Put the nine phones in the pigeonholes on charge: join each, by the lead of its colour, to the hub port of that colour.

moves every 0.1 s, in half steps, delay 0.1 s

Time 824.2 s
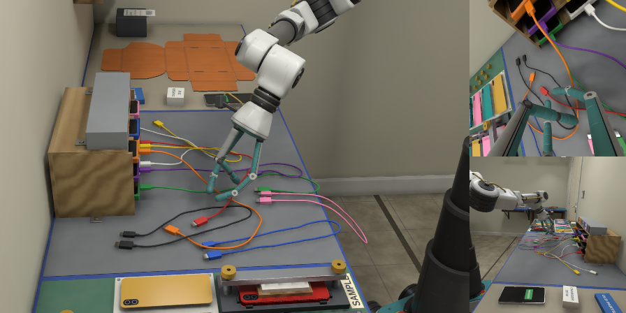C530 R498671507455582465564557552046t500553655i516509699m485509700e557604618

R504498499
hold
hold
R496504488
R491512477500502500500
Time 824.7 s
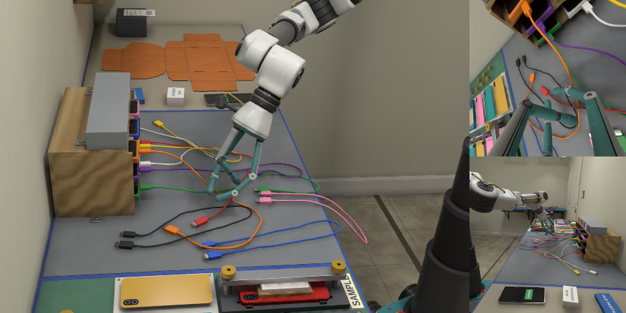C530 R498671507455582465565557550046t500553655i516509699m485509700e557604618

R482522460
R479530451500504500500
R479536455
R484538462
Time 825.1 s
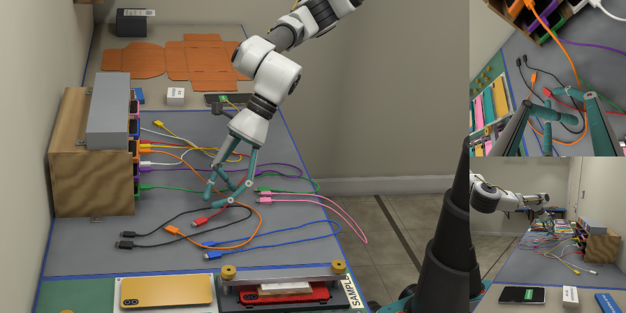C530 R495674503455582465565557550046t500553655i516509699m485509700e556606613

R493536477
R496530488
R501524494
R502520500
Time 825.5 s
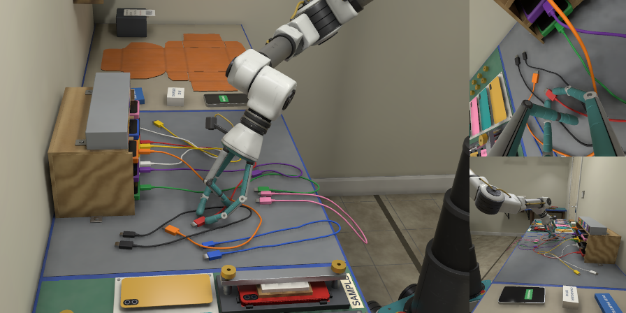C530 R493680498454582466566557549046t500553655i516509699m485509700e557608607

R502514500
R502512500m499501500
Ri499501502m499502501
Ri499503502m498504501
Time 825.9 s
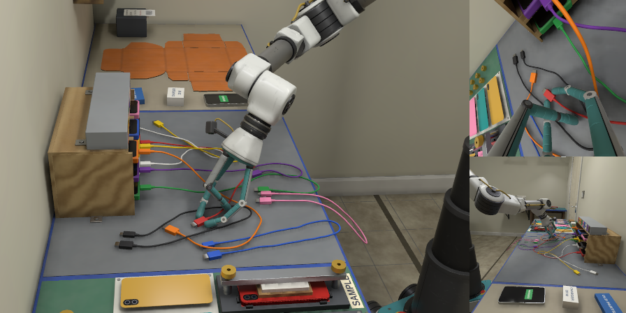C530 R493681498454582465566558549045t500553655i515507698m485507699e557609606

Ri500505503m498506502
Ri501508503m497508503
Ri502510503m497509504
hold
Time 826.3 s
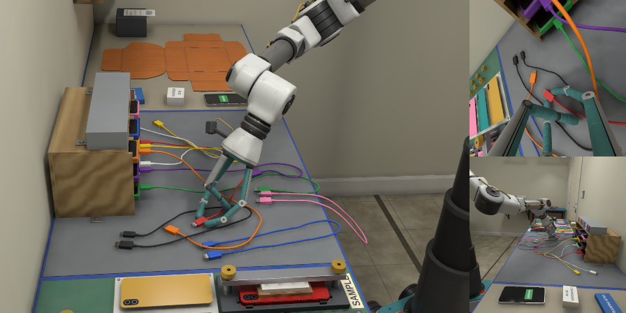C530 R493681498454582465565558549044t500553655i514507700m485508699e557609606

Ri489494498m512493498
Ri478487491m521487491
Ri479489491
Ri482498494m518498494
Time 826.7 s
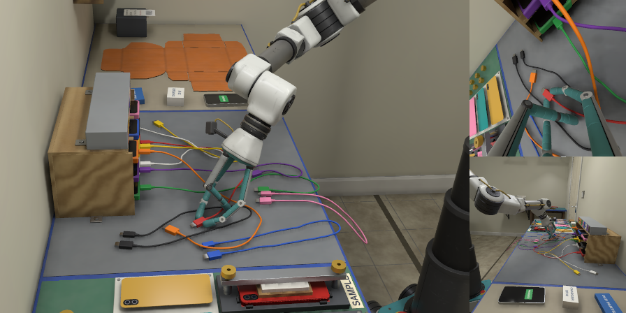C530 R493682498454582466566557549039t500553655i512502699m487502699e557609606

R504500499i482502495
hold
hold
hold
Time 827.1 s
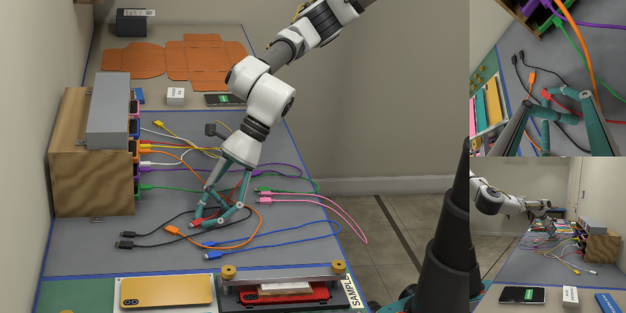C530 R493683498454582465566558549038t500553655i512500698m488500698e558609606

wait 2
R504492499500502500500
R504484499500504500500
R504470499500506500500
R502454500500510500500
R500434498500518500500
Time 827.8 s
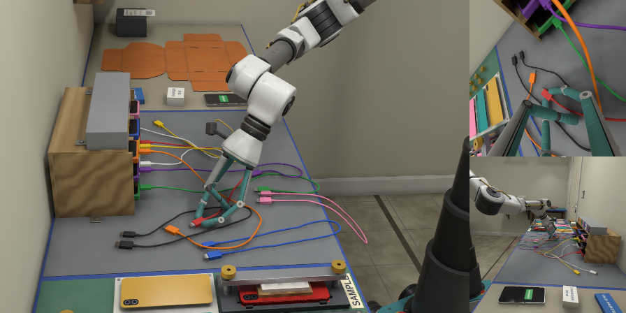C530 R493681498453582466567557548039t500553655i512502699m488502699e557608606

R496418499500526500500
R492410497502536500500
R488406498502544500500
R484408498502548500500e469466454
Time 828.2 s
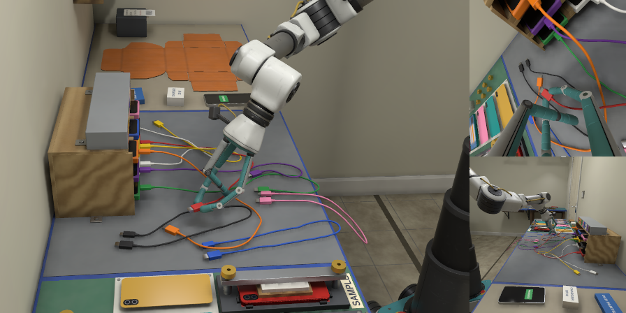C530 R492671499450582471571557540039t500553655i512502699m488502699e556607605

R482412501500550500500e457446454
R480412501500550502500e447428453
R476414501500550502500e444418450
R467414507500548500500e444412452
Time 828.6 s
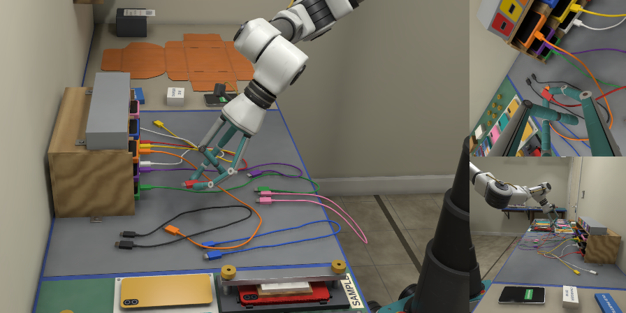C530 R488657500444582486580557519039t500553655i512502699m488502699e548598596

R455416513502544500500e447404457
R442424521502532500500e456412474
R433438526502520500500e467428493
R430452532500506498500
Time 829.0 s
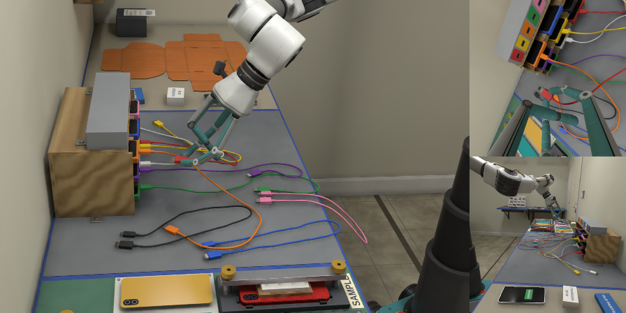C530 R482646502443582498582557503039t500553655i512502699m488502699e542588591

R428466535500498498500
R436476534499490496500
R446484528499486494500
R459490524499484492500
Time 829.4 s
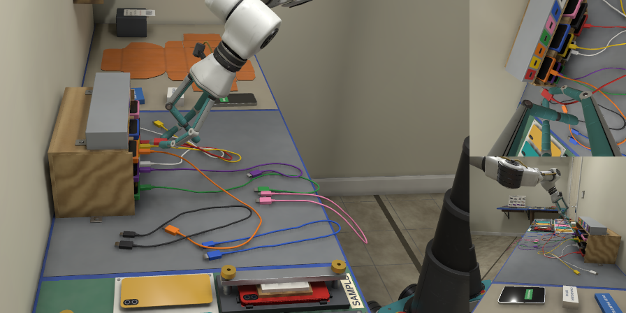C530 R470640507444583499583556502039t500553655i512502699m488502699e539580594

R468494519499484494500
R478496513499486496500
R485496510499490496500
hold
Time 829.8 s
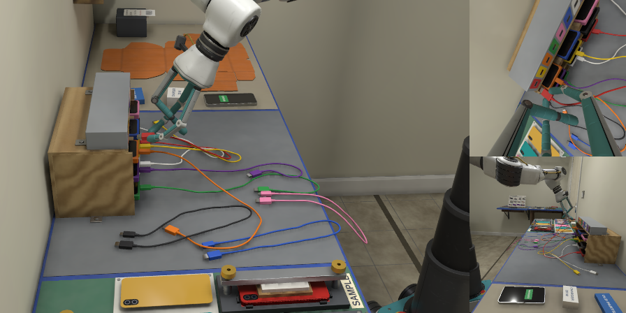C530 R465640510447585494584553509039t500553655i512502699m488502699e539579597

R498496502500496498500
hold
R502498500
hold
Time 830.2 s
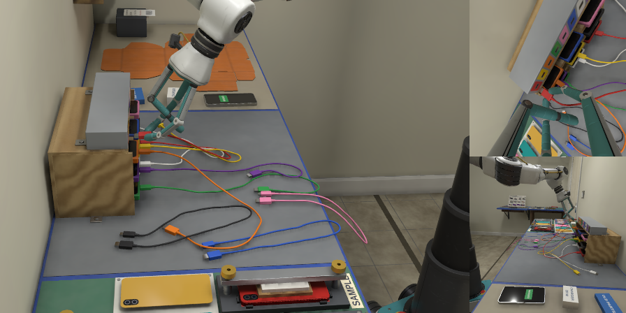C530 R464640511448585493585552510039t500553655i512502699m488502699e539579598

hold
R500496498502500500500
R498494498504500501500
R493494497
R493496497504498501500
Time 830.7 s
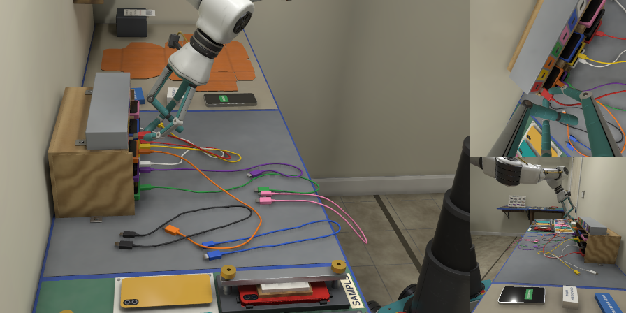C530 R464640511448585493585552511039t500553655i512502699m488502699e539579597

R493496497
R494496499
R496496499500500500500
R496496499
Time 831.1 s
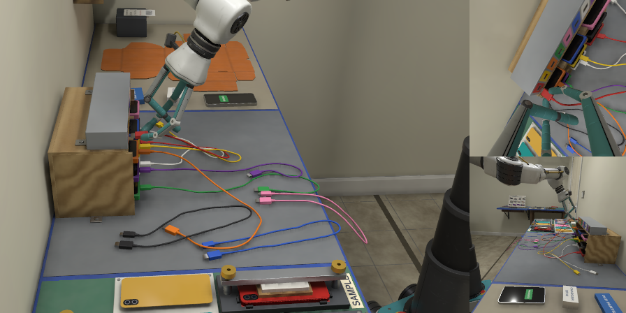C530 R462639510448585494584552513039t500553655i512502699m488502699e538578596

R496496499
R496496499
R494496499
R494496499
